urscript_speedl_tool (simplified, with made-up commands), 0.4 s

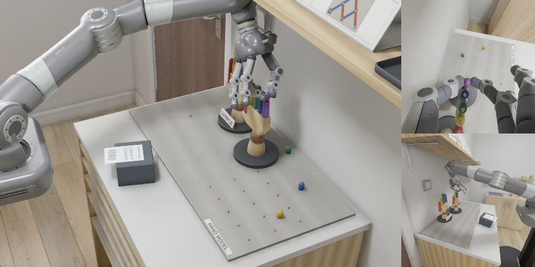R 186 866 1389, 28 82 -50, -84 -4 -54, 10, tips 0 -19 175, 30 94 177, 0 14 177, -30 94 177. Base. Camera 1127, 0 59 81, 100 0 0

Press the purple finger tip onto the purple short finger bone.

speedl(in_tool([-0.015, -0.002, 0.019, -0.04, 0.00, -0.01]), a=5)
rq_move(255)
set_thumb([0.000, 0.003, -0.002])
set_index([0.000, 0.000, 0.000])
set_middle([0.000, -0.003, -0.003])
set_ring([0.000, 0.000, 0.000])
set_base([0.000, 0.000, 0.000])
